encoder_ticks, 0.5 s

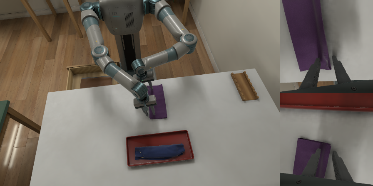R joints 88 -7 -92 36 -86 74 -135, 796 105 887, 12 21 -97, -3 -98 -21, 36. L joints 88 23 -91 97 85 -99 71, 605 116 886, 0 20 -98, -6 -98 -20, 36. Torso joints 655. Base. Camera 1255 46 1934, -51 1 -86, 11 99 -6
3052,1968,1006,2457,1070,2895,512,36,3051,2310,1007,3154,3010,918,2852,36,655,0,0,2048

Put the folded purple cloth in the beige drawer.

3039,1964,1003,2447,1066,2884,505,36,3040,2310,996,3151,2999,933,2852,36,658,0,0,2048
